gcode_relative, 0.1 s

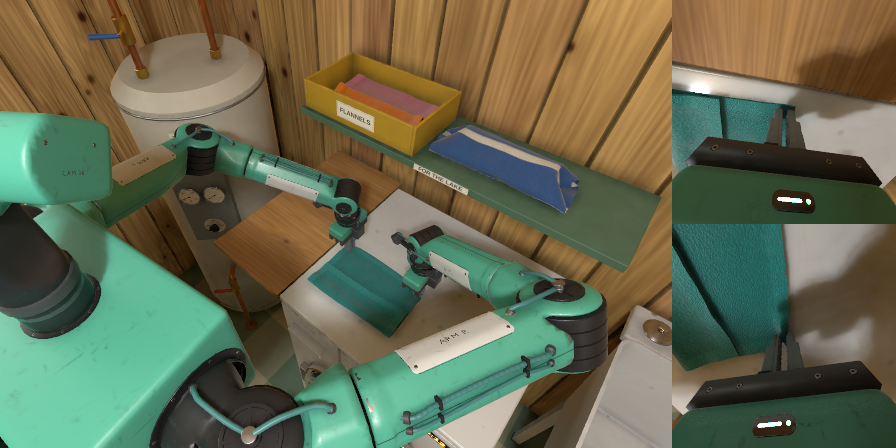R 607 -237 16, 6 -1 -100, 99 -12 6, 9. L 639 -1 16, 6 -1 -100, 99 -12 6, 6. Base. Camera 52 -377 899, 54 39 -75, 56 -83 -3

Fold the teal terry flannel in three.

T1 G91 G1 X-0.6 Y-0.1 Z-0.1 A0.0 B0.0 C0.0 S5.7
T2 G91 G1 X-1.1 Y0.9 Z-0.1 A0.0 B0.0 C0.0 S3.0
